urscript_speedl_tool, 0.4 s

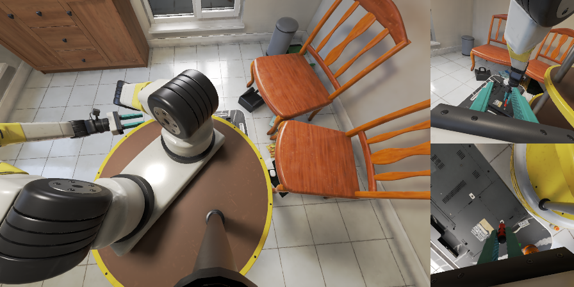R -107 992 443, 0 100 0, -36 0 -93, 16. L -392 669 397, 85 34 40, 43 0 -90, 40. Camera 1375, 0 93 36, 100 0 0

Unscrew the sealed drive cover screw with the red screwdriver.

speedl(in_tool([0.001, -0.003, -0.009, -0.01, -0.01, 1.52]), a=5) # right
rq_move(254) # right
speedl(in_tool([0.000, 0.000, 0.000, 0.00, 0.00, 0.00]), a=5) # left
rq_move(162) # left
